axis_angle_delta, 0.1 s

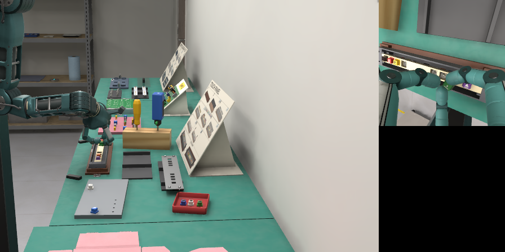R 281 187 87, -1 42 -91, 1 -91 -42, 12, tips 0 -12 133, 14 8 137, -14 8 137. Base. Camera 1130 -1434 638, -30 92 -26, 95 31 1

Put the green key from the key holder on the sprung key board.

position: -3.5 5.7 -0.2; rotation: 0.18 0.05 0.98 11.4; gripper: 0.0; thumb: 0.0 0.0 0.0; index: -0.7 -0.4 -0.6; middle: 0.7 -0.4 -0.6
base: 0.0 0.0 0.0
